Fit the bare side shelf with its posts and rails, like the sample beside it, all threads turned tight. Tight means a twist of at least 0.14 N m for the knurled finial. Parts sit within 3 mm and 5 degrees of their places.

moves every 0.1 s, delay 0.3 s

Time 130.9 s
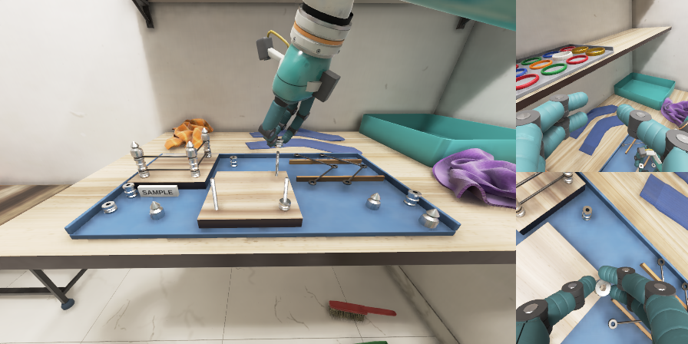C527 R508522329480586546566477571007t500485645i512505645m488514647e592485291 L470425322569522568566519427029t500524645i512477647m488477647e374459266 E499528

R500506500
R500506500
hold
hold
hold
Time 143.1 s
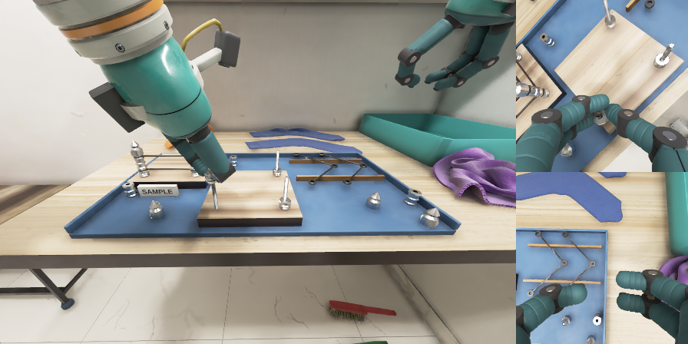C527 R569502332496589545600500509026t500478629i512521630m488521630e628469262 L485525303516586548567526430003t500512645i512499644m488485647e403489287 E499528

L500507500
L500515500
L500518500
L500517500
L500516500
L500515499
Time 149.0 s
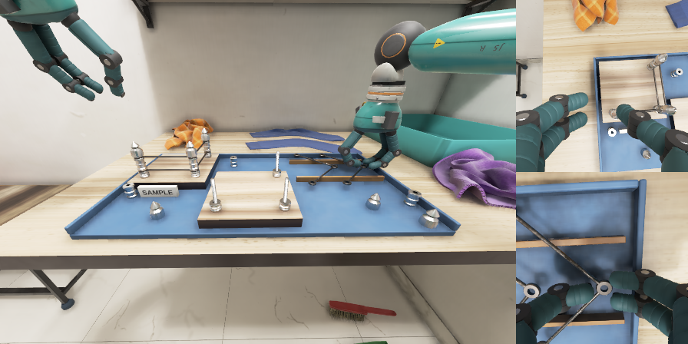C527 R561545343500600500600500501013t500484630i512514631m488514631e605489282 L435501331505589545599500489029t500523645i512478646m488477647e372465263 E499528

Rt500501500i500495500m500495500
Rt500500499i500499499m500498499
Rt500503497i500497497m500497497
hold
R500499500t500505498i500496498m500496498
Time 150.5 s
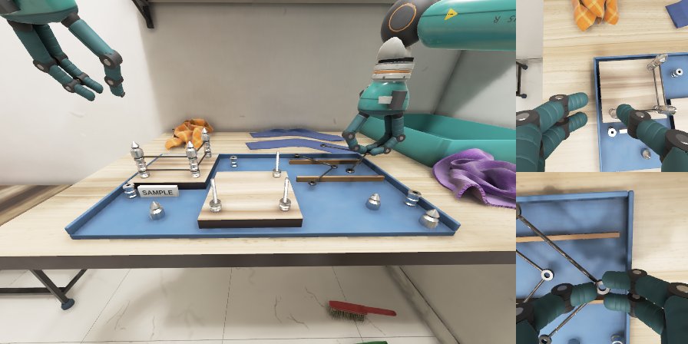C527 R561536343500600500600500501004t500487630i512508631m488508631e606485283 L435501331505589545599500489029t500523645i512478646m488477647e372465263 E499528

R497479498501505501500
R493474495500509501500
R483471488500513501500e501486503
R473473480501516501500e502481503
R464479473501516502500e500483504
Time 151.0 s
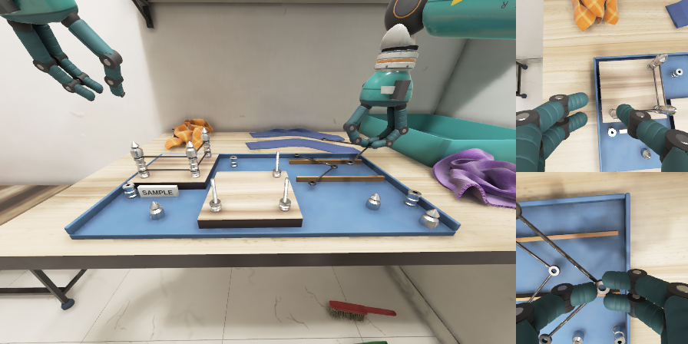C527 R561530342499600500600501497004t500487630i512508631m488508631e606483283 L434501331505589545599500489029t500523645i512478646m488477647e372465263 E499528

R459487469500515502500e494493506
R457494467500514502500e489500508
R456496467500514502500e487495509
R456497467500514502500e483494511
R456497467500514502500
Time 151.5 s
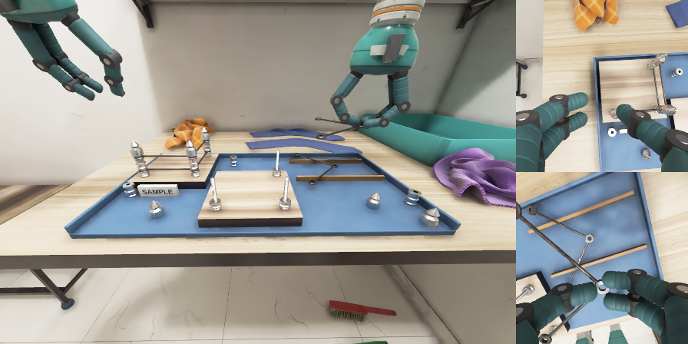C527 R545518331497600502595504470004t500487630i512508631m488508631e605475286 L435501331505589545599500489029t500523645i512478646m488477647e372465263 E499528

R456500468500513502500
R458502469500512502500e473500514
R464506474500513502500e477495512
R473510480501514502500e481500508
R484513488501511502500
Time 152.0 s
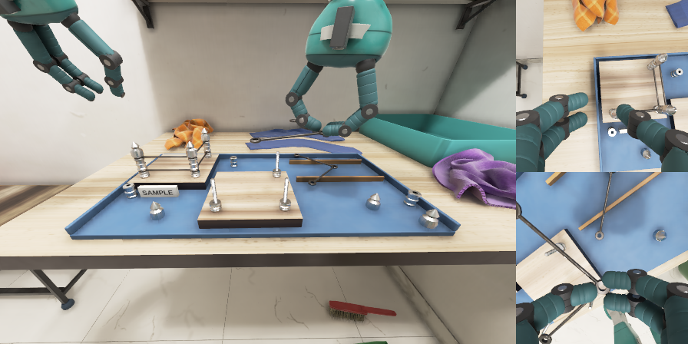C527 R521517313495600504585507447004t500487630i512508631m488508631e595475292 L434501331505589545599500489029t500523645i512478646m488477647e372465263 E499528

R494514495500507501500
R499513499
R500509500
R500504500
hold
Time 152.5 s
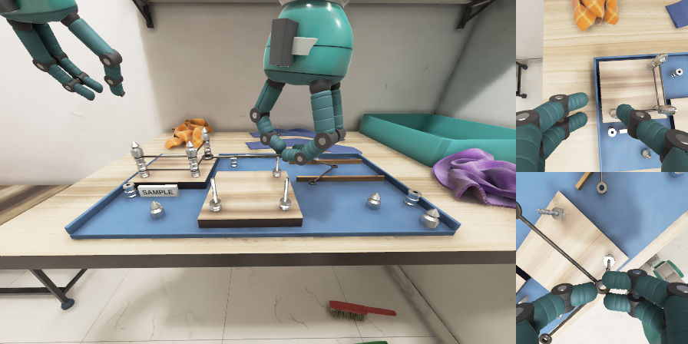C527 R509522303494600507572509431004t500487630i512508631m488508631e586476296 L435501331505589545599500489029t500523645i512478646m488477647e372465263 E499528

R500500500
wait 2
R501502500
R502505499500500501500
R502506499
R502506499501500501500
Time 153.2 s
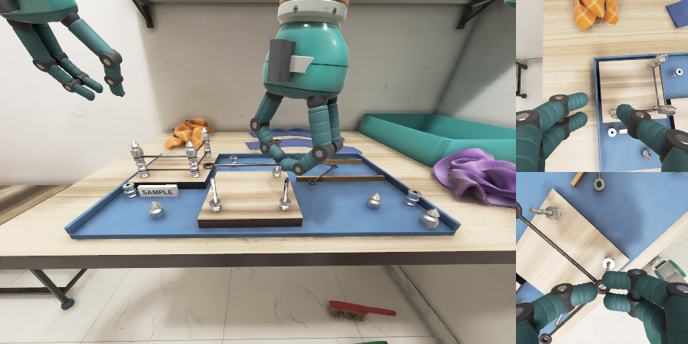C527 R509525303493600506572509431004t500487630i512508631m488508631e586478295 L434501331505589545599500489029t500523645i512478646m488477647e372465263 E499528

R501506500
R500505500
R500504500
R500504500
R500503500
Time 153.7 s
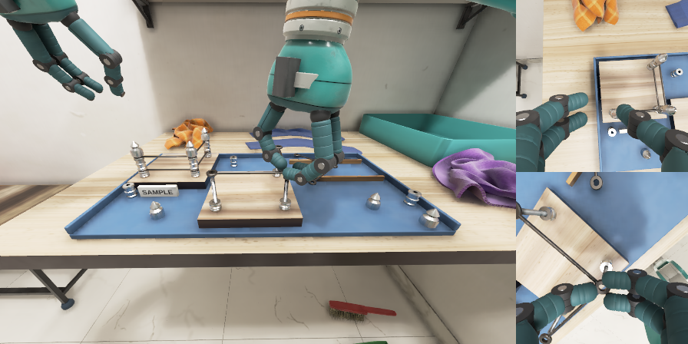C527 R509528303492599507571511431004t500487630i512508631m488508631e588480294 L434501331505589545599500489029t500523645i512478646m488477647e372465263 E499528

R500503500
R500504500
R500505500
R500505500
R500504500
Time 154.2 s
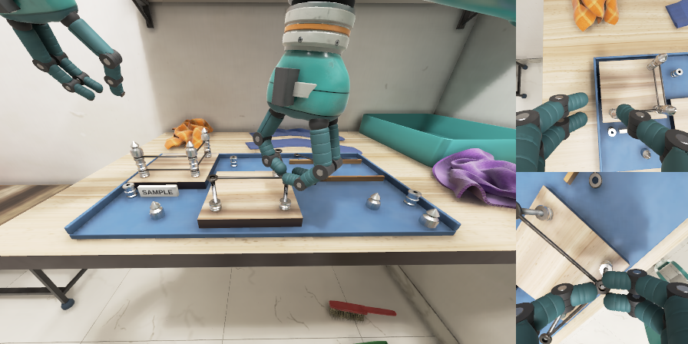C527 R509530303492599507571511431004t500487630i512508631m488508631e588481294 L434501331505589545599500489029t500523645i512478646m488477647e372465263 E499528

R500503500
R500502500
hold
hold
R500504500
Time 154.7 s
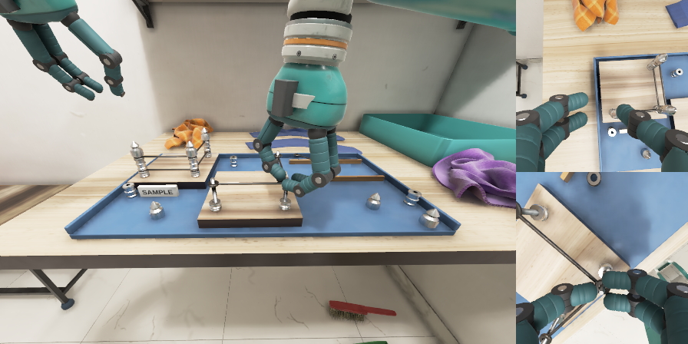C527 R509532303492599507571511431004t500487630i512508631m488508631e588482294 L435501331505589545599500489029t500523645i512478646m488477647e372465263 E499528

R500508500
R500509500
R500509500
R500509500
R500508500
R500507500
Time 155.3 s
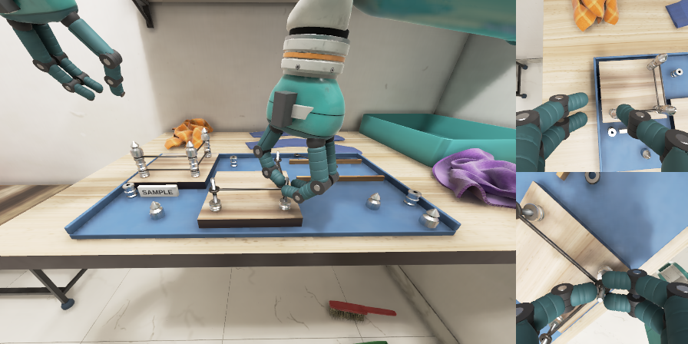C527 R509535303492599507571511431004t500487630i512508631m488508631e588484293 L435501331505589545599500489029t500523645i512478646m488477647e372465263 E499528

R500505500
hold
R500501500
hold
hold
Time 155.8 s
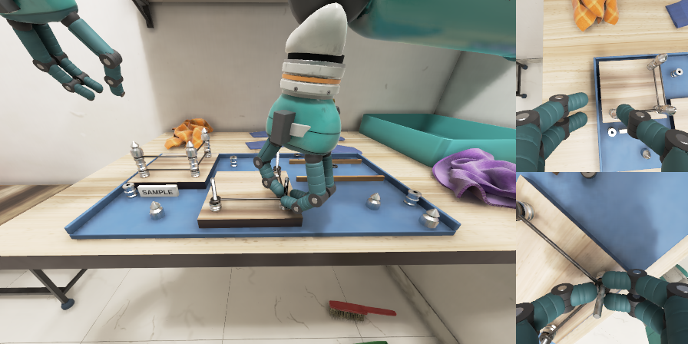C527 R509539303492599507571511431004t500487630i512508631m488508631e588486292 L435501331505589545599500489029t500523645i512478646m488477647e372465263 E499528

Rt500508495i500494497m500494497 L505506489494503503500t500496500i500503500m500504500
R500501500t500503497i500499498m500499498 L509512478487506505500t500497499i500501500m500502499
Rt500495498i500508499m500507499 L511518475483508507500t500497500i500502500m500503500
R500500500t500490500i500511499m500511499 L511522476480510509500t500498500
Rt500489501i500513500m500513500 L510526481479511509500t500495499i500504499m500504499
R500499500 L507528487479510509500t500499500i500501500m500501500e520507523
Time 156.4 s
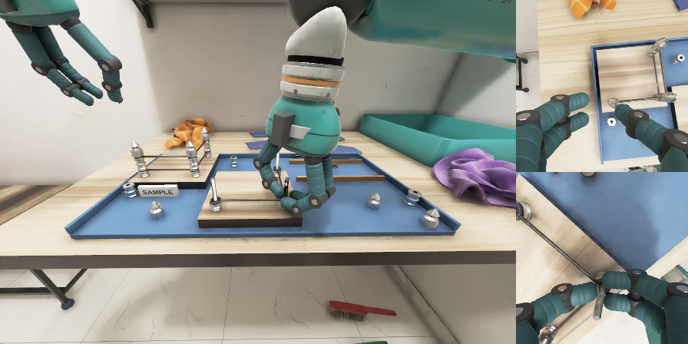C527 R509539303492599507571511431004t500487630i512508631m488508631e589486292 L436504326503593536599503484025t500521645i512479646m488479647e373466265 E499528

L504527493483508507500t500497499i500503499m500503499e516501518
R500498500 L502522497488506505500t500502501i500500501m500499501e512503512
R500492500t500500499 L501516499494503503500
R500485500 L500511500
R500478500
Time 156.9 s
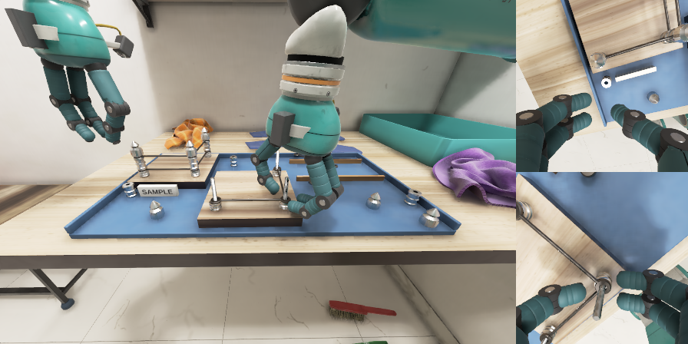C527 R509539303492599507571511431028t500476630i512522630m488522630e588486292 L440518316491600502593509464019t500518645i512481646m488482646e382469276 E499528

R500469500
R501459500502495498500 L500500501
R505452502505490496500
R514450506508485495500
R524454511510481494500e518457496
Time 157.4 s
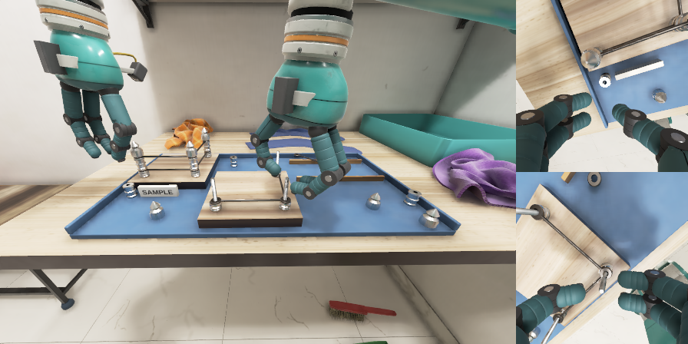C527 R509529303492599507571511431029t500476629i512522630m488522630e588481294 L440523316488599496592509461021t500519646i512481647m488481647e384471278 E499528

R536465517510480493500e531458487
R545477522509481494500e539474478
R549489524508483495500e543489472
R552497525508485495500e544493467
R552500525508485494500
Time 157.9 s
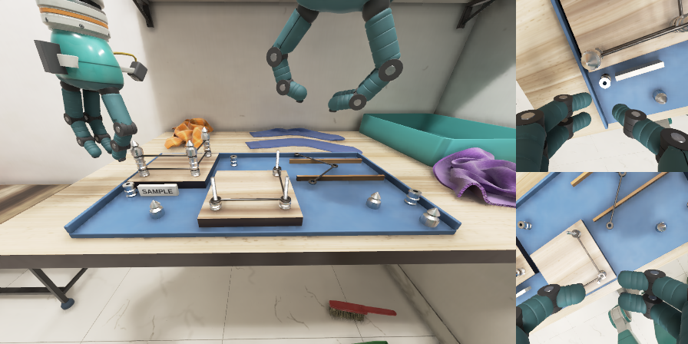C527 R520505308498598521589512456029t500476629i512522630m488522630e595460293 L440523316488599497592509461021t500519646i512481647m488481647e384471278 E499528

R552500525508485494500
R553500525508485495500e536500460
R551500524508485495500
R546500522507486495500
R536499518506489496500
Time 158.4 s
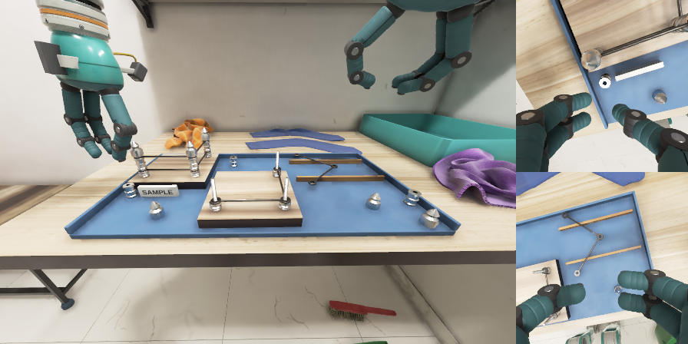C527 R548502322498594535599507486029t500476629i512522630m488522630e618456274 L440523316488599497592509462021t500519646i512481647m488481647e384471278 E499528

R521499510504494498500
hold
hold
R500500500
L500502500
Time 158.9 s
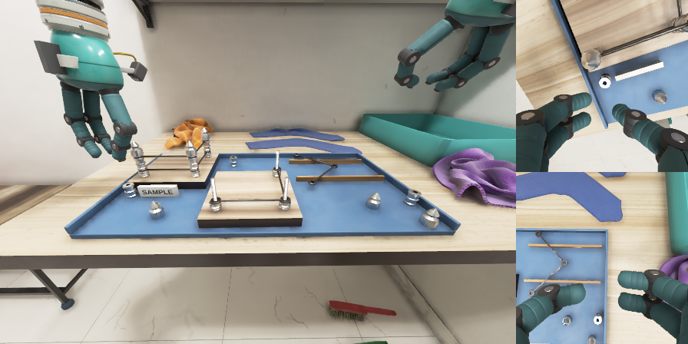C527 R569502332496589545600501509029t500476629i512522630m488522630e629454258 L440523316488599497592509462021t500519646i512481647m488481647e384471278 E499528

L500512500
L499524501
L499526501
L499522501500501500500
L500517500
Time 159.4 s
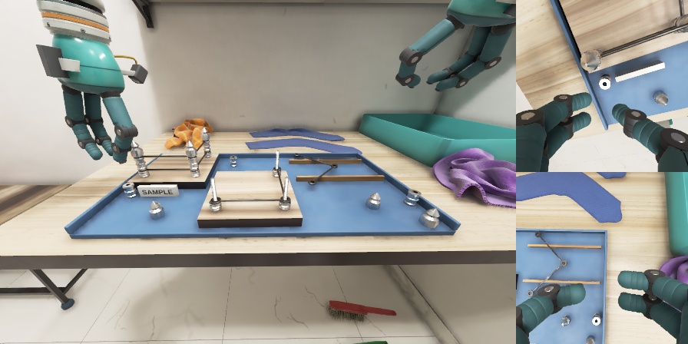C527 R569502332496589545600501509029t500476629i512522630m488522630e629454258 L440527316488599497592509461021t500519646i512481647m488481647e384474278 E499528

L501511499
L501505500
L500502500
hold
hold
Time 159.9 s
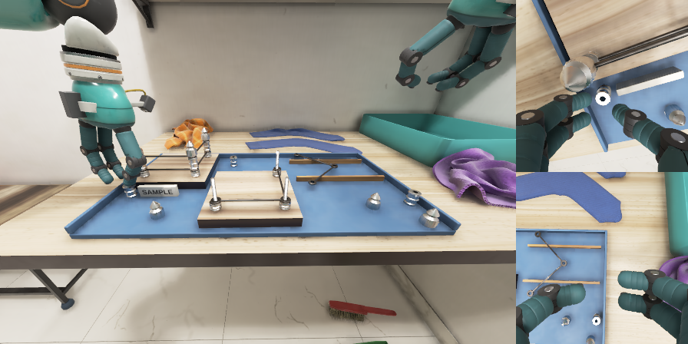C527 R569502332496589545600500508029t500476629i512522630m488522630e629454258 L440536317488599497591509461021t500519646i512481647m488481647e385478277 E499528

L499503500
L499506500
L500508500
L500507500
L500505500
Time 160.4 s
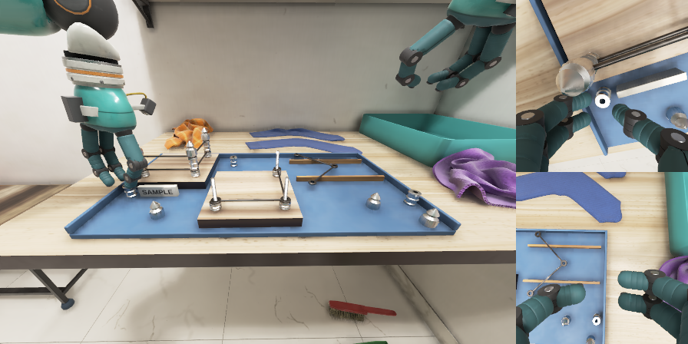C527 R569502332496589545600501508029t500476629i512522630m488522630e629454258 L440538317488599497591509461021t500519646i512481647m488481647e384478277 E499528

hold
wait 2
Lt500495500i500505500m500506500
hold
Lt500495500i500505500m500506500
Lt500495500i500506500m500506500
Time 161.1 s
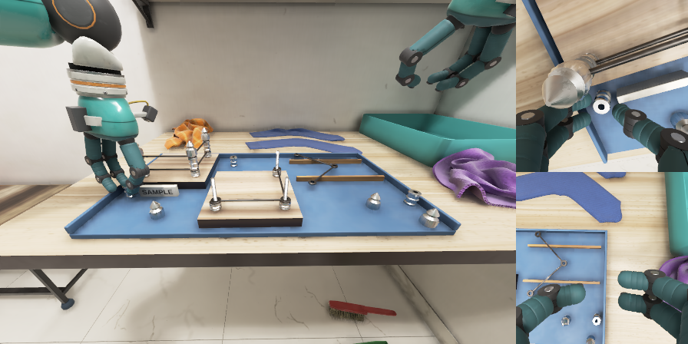C527 R569502332496589545600501508029t500476629i512522630m488522630e629454258 L440540317488599497591509461021t500519646i512481647m488481647e385479277 E499528

Lt500500499i500501500m500506500
Lt500500499m500506499
Li500500499m500506500
Lt500496499i500504498m500502499
Lt500493498i500507498m500502498
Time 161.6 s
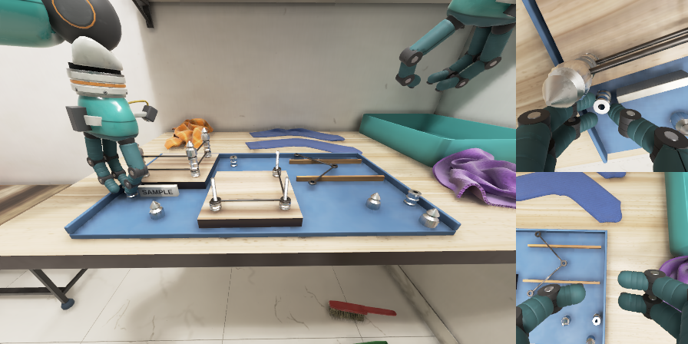C527 R569502332496589545600501508029t500476629i512522630m488522630e629454258 L440540317488599497591509461010t500515646i512485648m488489647e385479277 E499528

Lt500490497i500509497m500504497
L500497500i500509497
L500491500i500510497
L500484500t500494498
L500478500
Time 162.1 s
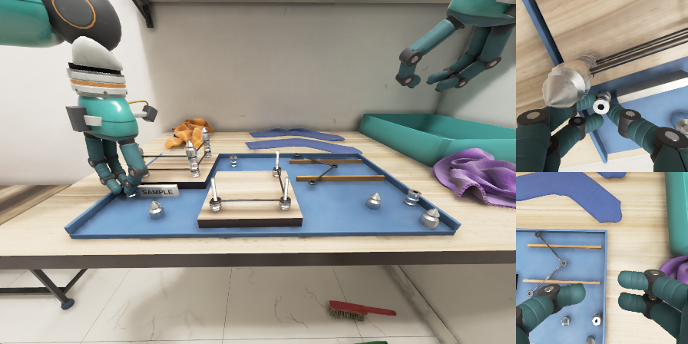C527 R569502332496589545600501508029t500476629i512522630m488522630e629454258 L440540317488599497591509461006t500513645i512485647m488495645e385479277 E499528

L500481500i500511496
L500490500
hold
L500500500
hold
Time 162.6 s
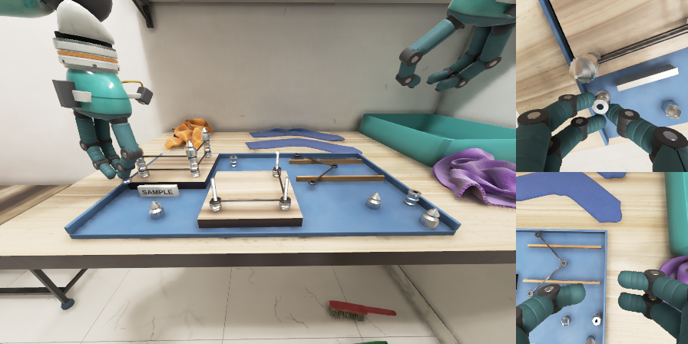C527 R569502332496589545600501508029t500476629i512522630m488522630e629454258 L440532317488599497591510461004t500512645i512485647m488497644e384475277 E499528

Rt500498503i500502503m500502503
Rt500488511i500513511m500513511
Rt500471517i500532517m500532517
Rt500459514i500540514m500540514
Rt500461506i500535506m500535506
hold
Rt500488498i500513498m500512498
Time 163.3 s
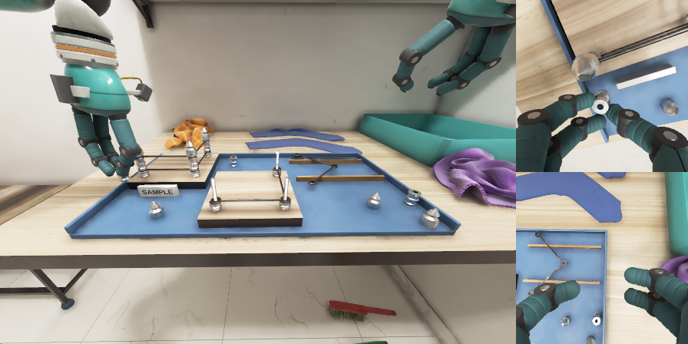C527 R569502332496589545600501508053t500465640i512535641m488535641e629454258 L440531317488599497591509461004t500512645i512485647m488497644e384475277 E499528

Ri500507499m500507499
hold
Rt500508500i500490500m500491500 L500496500
Rt500512500i500488500m500488500 L500489500500502500500
Rt500511500i500489500m500489500 L502481500500507500500
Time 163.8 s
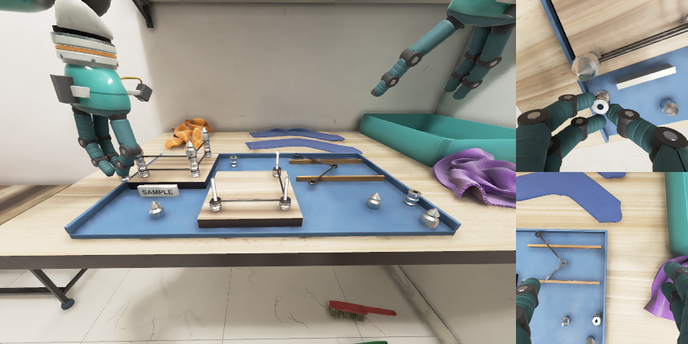C527 R569502332496589545600501508126t500425646i512573647m488572647e629454258 L440531317488599497591509461004t500512645i512485647m488497644e384475277 E499528

Rt500509499i500490499m500490499 L506475498500514500500
Rt500507500i500489500m500489500 L514471495500521500500e505480507
Rt500506500i500489500m500489500 L526470492499526500500e512474513
R500500500t500506500i500488500m500489500 L538474488499527500500e520473518
Rt500507500i500488500m500489500 L548482485500527500500e528482522
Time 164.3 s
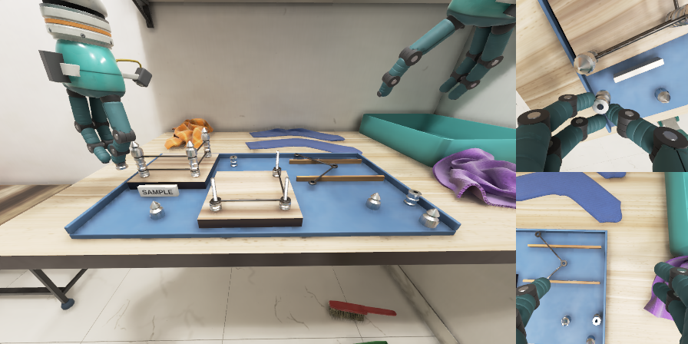C527 R569502332496589545600500508106t500438646i512560647m488560647e629454258 L441524316488599498587509451004t500512645i512485647m488497644e385472278 E499528

Rt500507500i500489500m500489500 L553489483500525499500e533487523
Rt500508500i500488500m500488500 L553494482499522499500e538488523
Rt500509500i500488500m500488500 L549499483500521500500e539494521
Rt500509500i500488500m500488500 L543505485500522500500
Rt500509500i500488500m500488500 L531509490500521499500
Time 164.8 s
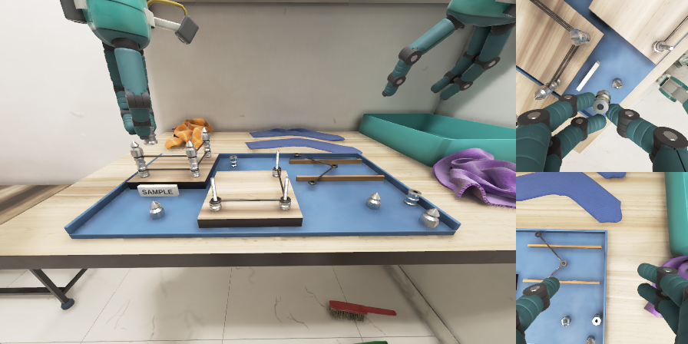C527 R569502332496589545600500508079t500448646i512543647m488544647e629454258 L463512309489599504552509415004t500512645i512485647m488497644e397460288 E499528

Rt500509500i500488500m500487500 L516513495500518499500
Rt500511500i500494500m500494500 L506514498500512500500
Rt500512500i500495500m500494500 L501511499
Rt500513500 L500506500
Rt500502499i500497499m500497499 L500502500500500499500
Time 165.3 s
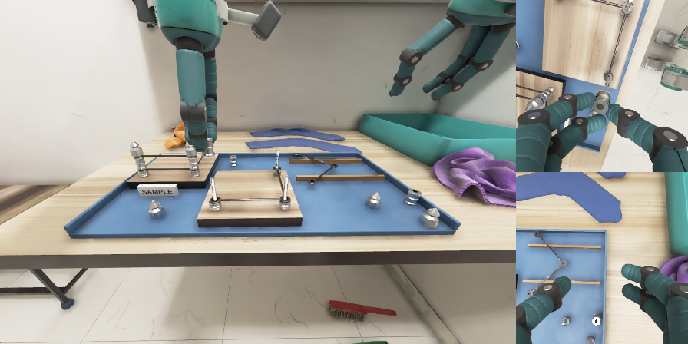C527 R569502332496589545600501508049t500460646i512526647m488527647e629454258 L482515303491599508516509402004t500512645i512485647m488497644e413461296 E499528

Rt500504499i500495499m500495499 L500501500
Ri500499500m500499500
Rt500507498i500497499m500497499
Rt500510498i500495499m500495499 L499501500501500500500
Rt500499500i500501500m500501500 L499504499503500499500
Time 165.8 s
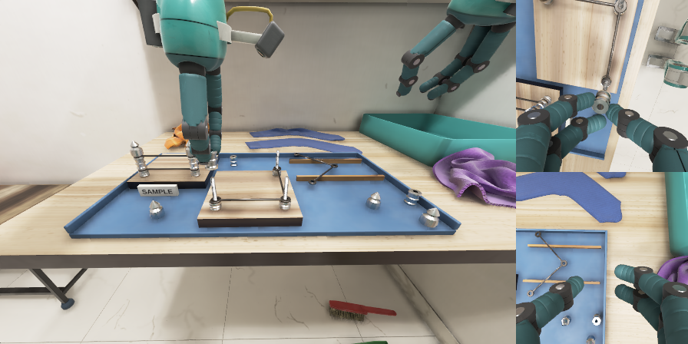C527 R569502332496589545600501508031t500472645i512520646m488520646e629454258 L483518302492599508512509401004t500512645i512485647m488497644e413463296 E499528

Rt500501500i500499500m500499500 L499506498503500499500
Rt500498502i500504501m500504501 L499506499
L499506500
Rt500500501 L500506501
Rm500502500 L500505500
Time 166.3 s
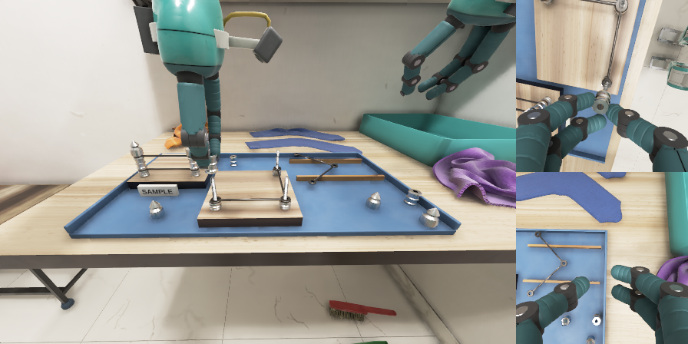C527 R569502332496589545600501508023t500478644i512518646m488518646e629454258 L482520302493599511512512401004t500512645i512485647m488497644e412464296 E499528

L500505500
Ri500501500 L500505500
hold
hold
Li500512496
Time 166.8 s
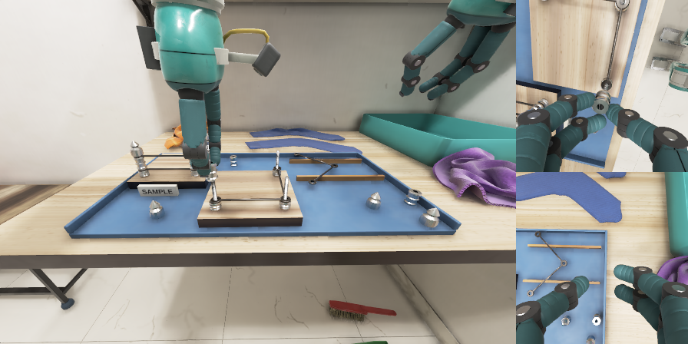C527 R569502332496589545600501508026t500478646i512520646m488521646e629454258 L482523302493599512512512401004t500512645i512485647m488497644e412465296 E499528

hold
L500503500
L500510500
L500514500
L500514500
L500512500
